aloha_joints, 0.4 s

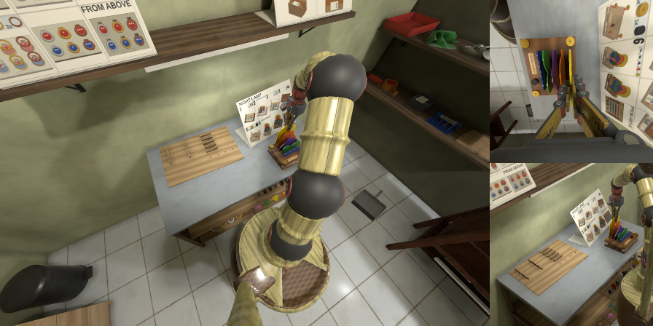R joints 40 17 27 81 1 54 49, 505 -394 190, 1 0 -100, 100 0 1, 2. Torso joints 196. Base. Camera 37 154 874, 46 -26 -85, -49 -87 0
[0.699, 0.289, 0.478, 1.416, 0.013, 0.949, 0.863, 0.01, 0.196, 0.000, 0.000, 0.000]

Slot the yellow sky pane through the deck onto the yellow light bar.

[0.694, 0.290, 0.479, 1.418, 0.002, 0.949, 0.873, 0.00, 0.196, 0.000, 0.000, 0.000]
